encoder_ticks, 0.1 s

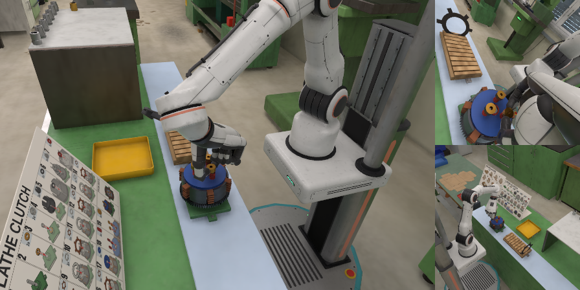R joints -24 20 101 -48 118 129, 451 115 960, -1 -1 -100, -80 -59 1, 11, tips 24 43 155, 25 86 157, 9 64 89, -14 61 79, -31 59 72. Torso joints 489. Base. Camera 642 705 1498, -26 -77 -59, -95 30 4
1780,2276,3196,1507,3388,3520,11,24,43,155,25,86,157,9,64,89,-14,61,79,-31,59,72,489,0,0,2048

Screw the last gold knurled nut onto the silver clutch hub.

1780,2277,3197,1509,3384,3522,13,24,41,155,25,87,157,9,64,88,-14,62,79,-31,59,72,488,0,0,2048
